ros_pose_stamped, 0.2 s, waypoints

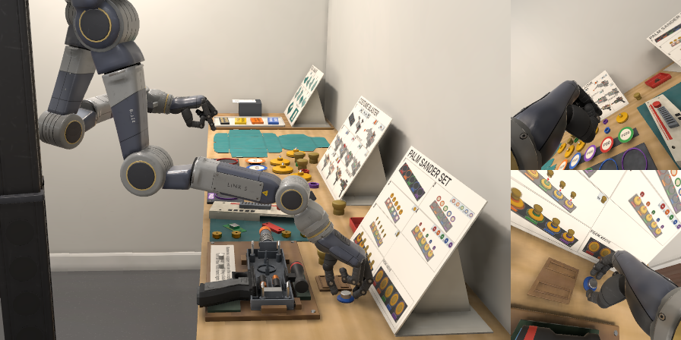R 525 -411 11, 0 0 -100, 91 -42 0, 29, tips 15 24 124, 24 69 125, 6 68 125, -10 40 66, -22 39 60. L 414 283 220, 62 -17 -77, -74 21 -64, 0, tips 21 -44 80, 17 -47 124, 6 -44 74, -10 -40 66, -22 -39 59. Base. Camera -35 -1524 614, 30 92 -27, 95 -30 1
right_pose: {position: {x: 0.5248, y: -0.4108, z: 0.0107}, orientation: {x: 0.843, y: 0.538, z: 0.001, w: 0.002}}
right_gripper: {position: 0.0291}
right_thumb: {thumb_x: 0.0149, thumb_y: 0.0244, thumb_z: 0.1241}
right_index: {index_x: 0.0240, index_y: 0.0686, index_z: 0.1252}
right_middle: {middle_x: 0.0061, middle_y: 0.0684, middle_z: 0.1253}
right_ring: {ring_x: -0.0099, ring_y: 0.0402, ring_z: 0.0663}
right_little: {little_x: -0.0216, little_y: 0.0390, little_z: 0.0598}
left_pose: {position: {x: 0.4145, y: 0.2829, z: 0.2200}, orientation: {x: -0.566, y: 0.750, z: -0.273, w: 0.207}}
left_gripper: {position: 0.0000}
left_thumb: {thumb_x: 0.0213, thumb_y: -0.0441, thumb_z: 0.0802}
left_index: {index_x: 0.0173, index_y: -0.0469, index_z: 0.1242}
left_middle: {middle_x: 0.0060, middle_y: -0.0437, middle_z: 0.0743}
left_ring: {ring_x: -0.0098, ring_y: -0.0401, ring_z: 0.0659}
left_little: {little_x: -0.0224, little_y: -0.0386, little_z: 0.0595}
base: {forward: 0.0000, left: 0.0000, turn_left: 0.000}

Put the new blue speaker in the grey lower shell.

right_pose: {position: {x: 0.5250, y: -0.4108, z: 0.0081}, orientation: {x: 0.843, y: 0.538, z: 0.001, w: 0.003}}
right_gripper: {position: 0.0205}
right_thumb: {thumb_x: 0.0149, thumb_y: 0.0294, thumb_z: 0.1241}
right_index: {index_x: 0.0240, index_y: 0.0646, index_z: 0.1252}
right_middle: {middle_x: 0.0060, middle_y: 0.0634, middle_z: 0.1253}
right_ring: {ring_x: -0.0103, ring_y: 0.0401, ring_z: 0.0658}
right_little: {little_x: -0.0207, little_y: 0.0390, little_z: 0.0594}
left_pose: {position: {x: 0.4146, y: 0.2828, z: 0.2200}, orientation: {x: -0.566, y: 0.750, z: -0.273, w: 0.207}}
left_thumb: {thumb_x: 0.0209, thumb_y: -0.0443, thumb_z: 0.0808}
left_index: {index_x: 0.0167, index_y: -0.0481, index_z: 0.1250}
left_middle: {middle_x: 0.0062, middle_y: -0.0437, middle_z: 0.0745}
left_ring: {ring_x: -0.0098, ring_y: -0.0401, ring_z: 0.0658}
left_little: {little_x: -0.0224, little_y: -0.0387, little_z: 0.0597}
